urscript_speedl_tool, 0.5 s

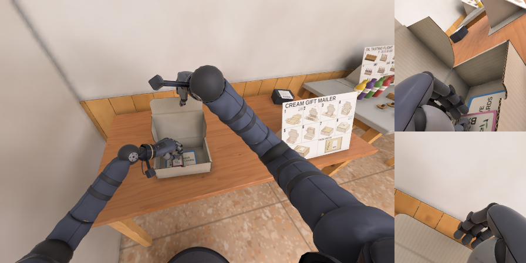R -58 260 447, -25 89 38, -14 -43 89, 35, tips 15 22 124, 21 72 126, 4 71 125, -12 72 122, -27 74 109. L -92 535 396, 31 92 26, -72 40 -57, 6, tips 16 -40 121, 20 -61 126, 4 -61 126, -12 -61 122, -28 -63 109. Base. Head -8 44. Camera 1379, 0 69 72, 100 0 0

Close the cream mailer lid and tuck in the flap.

speedl(in_tool([-0.013, 0.044, 0.082, -0.01, 0.01, 0.03]), a=5) # right
rq_move(162) # right
set_thumb([0.000, 0.000, 0.000]) # right
set_index([0.000, 0.000, 0.000]) # right
set_middle([0.000, 0.000, 0.000]) # right
set_ring([0.000, 0.000, 0.000]) # right
set_little([0.000, 0.000, 0.000]) # right
speedl(in_tool([0.000, 0.000, 0.000, 0.00, 0.00, 0.00]), a=5) # left
rq_move(129) # left
set_thumb([0.000, 0.000, 0.000]) # left
set_index([0.000, 0.000, 0.000]) # left
set_middle([0.000, 0.000, 0.000]) # left
set_ring([0.000, 0.000, 0.000]) # left
set_little([0.000, 0.000, 0.000]) # left
set_base([0.000, 0.000, 0.000])
set_head([0.00, 0.00])
